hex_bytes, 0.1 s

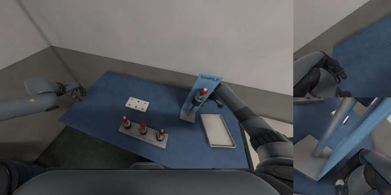R 389 660 430, 0 100 -1, -91 0 40, 10, tips 17 33 123, 25 61 125, 6 60 125, -13 40 64. L -401 473 373, 0 100 0, -1 0 -100, 27, tips 17 -25 124, 25 -68 124, 6 -69 124, -13 -40 67. Base. Head 0 52. Camera 696, 0 79 62, 100 0 0

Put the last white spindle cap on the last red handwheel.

7BC8126E48027FE7D8FFF8008008008008008008007F37FB8008007F1800800800800800800B87800800800800800800800800800800800800800800800800800
